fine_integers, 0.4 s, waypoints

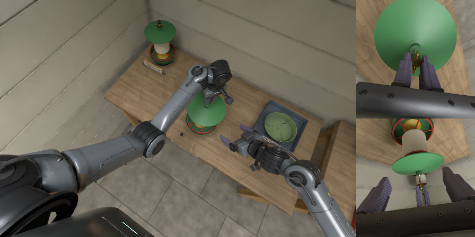R 496 -65 343, 35 62 -70, -87 50 0, 94. L 593 99 329, 0 0 -100, -82 57 1, 19. Base. Camera 207 30 1016, 31 20 -93, 54 -84 0
49646,-6528,34299,-12021,20913,5062,9400,59316,9940,32900,14490,-27834,-61,1874,0,0,0

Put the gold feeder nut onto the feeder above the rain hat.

49713,-6542,34258,-11996,20990,4979,9400,59316,9940,32500,14334,-27921,10,99,-18,-65,-2
